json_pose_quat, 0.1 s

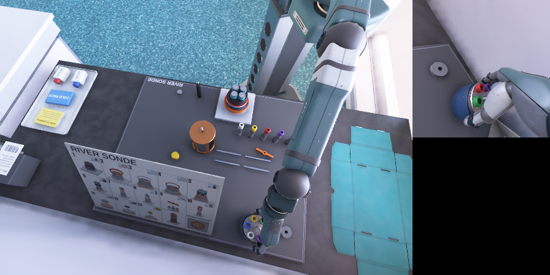R 702 -482 62, -7 -22 -97, 94 -34 1, 77, tips 14 1 124, 24 92 126, 6 94 125. Base. Camera 621 -610 732, -35 7 -93, 25 97 -2
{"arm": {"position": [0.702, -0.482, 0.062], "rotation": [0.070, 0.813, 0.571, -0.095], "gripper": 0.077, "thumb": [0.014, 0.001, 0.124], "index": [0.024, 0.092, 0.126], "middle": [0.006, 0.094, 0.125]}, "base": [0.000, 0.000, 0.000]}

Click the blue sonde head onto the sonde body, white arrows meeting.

{"arm": {"position": [0.694, -0.476, 0.063], "rotation": [0.035, 0.852, 0.519, -0.057], "gripper": 0.062, "thumb": [0.016, 0.010, 0.125], "index": [0.023, 0.086, 0.126], "middle": [0.006, 0.089, 0.126]}}
